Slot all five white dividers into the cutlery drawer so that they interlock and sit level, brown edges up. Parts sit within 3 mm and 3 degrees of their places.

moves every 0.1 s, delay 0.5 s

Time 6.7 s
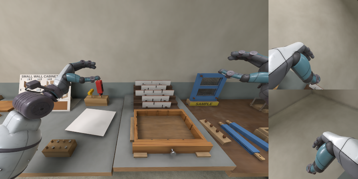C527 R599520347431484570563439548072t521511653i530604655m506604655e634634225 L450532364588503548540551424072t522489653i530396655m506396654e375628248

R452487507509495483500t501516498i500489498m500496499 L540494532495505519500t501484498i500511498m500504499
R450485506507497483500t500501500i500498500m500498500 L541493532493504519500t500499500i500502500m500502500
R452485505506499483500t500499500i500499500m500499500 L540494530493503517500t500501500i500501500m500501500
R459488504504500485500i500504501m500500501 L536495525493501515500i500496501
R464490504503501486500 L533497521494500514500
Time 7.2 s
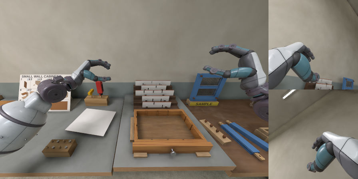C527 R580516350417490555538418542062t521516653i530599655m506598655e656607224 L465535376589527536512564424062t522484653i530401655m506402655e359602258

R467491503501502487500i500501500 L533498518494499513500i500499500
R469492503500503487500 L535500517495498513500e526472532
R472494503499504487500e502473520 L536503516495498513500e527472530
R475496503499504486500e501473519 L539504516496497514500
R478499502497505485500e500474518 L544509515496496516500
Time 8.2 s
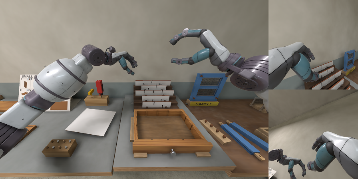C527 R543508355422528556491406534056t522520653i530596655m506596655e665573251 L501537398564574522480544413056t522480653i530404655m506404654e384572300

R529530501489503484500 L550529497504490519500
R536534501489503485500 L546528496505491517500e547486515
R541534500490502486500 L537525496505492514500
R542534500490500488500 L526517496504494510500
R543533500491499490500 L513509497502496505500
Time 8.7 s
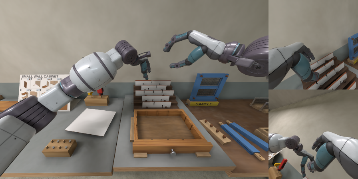C527 R542516356440556557468418547056t522520653i530596655m506596655e666559254 L526549403535590527478536410056t522480653i530404655m506404654e406560314

R544533501492499491500
R544533500492499491500
R544533500493499492500
R545533500493499493500
R547533500493498493500
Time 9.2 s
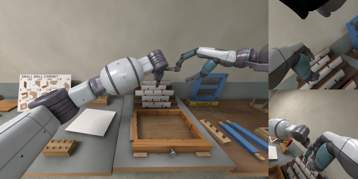C527 R562534356458578547452437561056t522520653i530596655m506596655e671547239 L543561401509593536481537409056t522480653i530404655m506404654e427554320

R547532500494498494500
R544530500495498494500e500494489
R537526500495499495500e500499494
R526518500496499496500
R513510500
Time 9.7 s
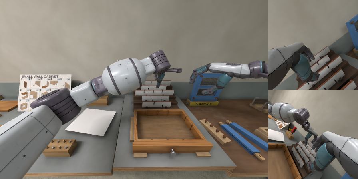C527 R585551356468588536443452567056t522520653i530596655m506596655e673535224 L544561401508593537481538409056t522480653i530404655m506404654e429554321

hold
hold
hold
Lt500486500m500506500
Lt498481501
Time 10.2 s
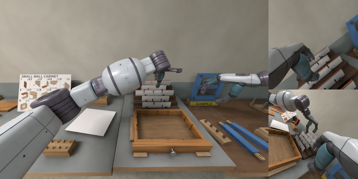C527 R604564355474593528438462569056t522520653i530596655m506596655e673532218 L543561401508593537481538409056t522480653i530404655m506404654e429554320

Lt498481500
Lt501480499
Lt502484498
hold
hold
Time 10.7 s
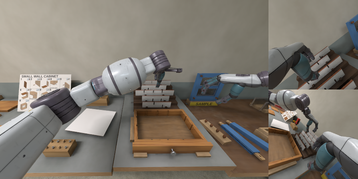C527 R604564355475593528438463569056t522520653i530596655m506596655e673531218 L543561401508593537481538409048t522474653i530404655m506407654e429554321

hold
hold
L502516505500500501500t500499500
L504531510e503514499
L505541512e503519498
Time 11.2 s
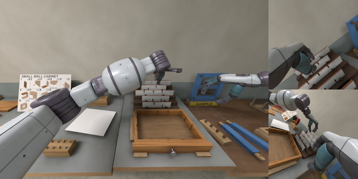C527 R604564355475593528438463569056t522520653i530596655m506596655e673531218 L544561401508593537481538409022t522449652i530404655m506410654e429554321

L504539512e503518498
L503535508
L502531504500501500500
L502526501
L500523500
L500514500
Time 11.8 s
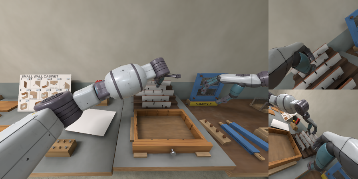C527 R604564355475593528438463569056t522520653i530596655m506596655e673532218 L545571404507593537481537409020t522447652i530404655m506410654e430559320

hold
hold
hold
hold
Lt503486494i500506500m500505501
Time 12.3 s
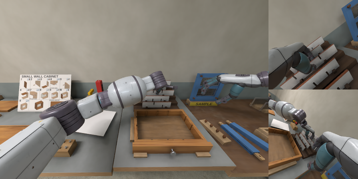C527 R604564355475593528438463569056t522520653i530596655m506596655e673532218 L546586406507593536480537409020t522447652i530404655m506410654e431568319

Lt504484493i500505501
Lt503485493i500505500m500505500
Lt502490494i500506500m500506499
Lt502490493i500507499m500506499
Lt503488492i501507499m499506499
Lt503485490i501507499m499507499
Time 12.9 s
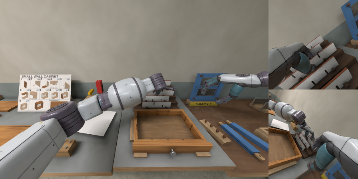C527 R604564355475593528438463569056t522520653i530596655m506596655e673532218 L546588406507593536480537409016t523444651i530405655m506411655e431569319

Lt502486490
Lm501508497
Lt500488493m501509497
hold
hold
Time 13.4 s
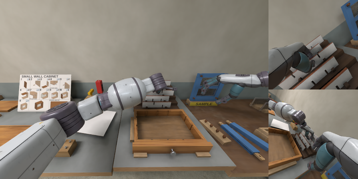C527 R604564355475593528438463569056t522520653i530596655m506596655e673532218 L546588407507593536480537409000t527430643i530410655m506416655e431569319

L500492500e500492502
L500483500e500487503
L500472498e501483503
L500470492e500485502
L500477476e494491500
L500491459e488500498
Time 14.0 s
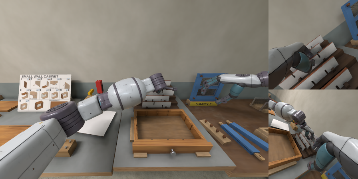C527 R604564355475593528438463569056t522520653i530596655m506596655e673532218 L546588406508593536480537409000t528428643i531409656m505416656e431569319

L500500449501501500500e485505497
L500504447e486507496
L501508446501501500500e489509496
L501509446500501501500e490511496
L500511446500502501500e493510497
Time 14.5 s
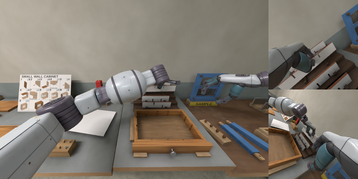C527 R604565355475593528438463569056t522520653i530596655m506596655e673532218 L546576400508593537480537409000t528428643i531409656m505416656e429562320

L500512447e495510497
L500513448500501500500e498510497
L501513451500501500500e500510498
L501514466
L500515483
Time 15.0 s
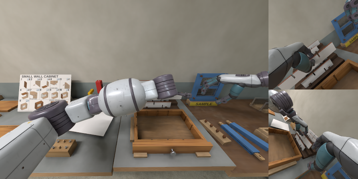C527 R604565355475593528438463569056t522520653i530596655m506596655e673532218 L546578373509592539479540411000t528428643i531409656m505416656e423566318

L500510495
hold
hold
hold
L500505498
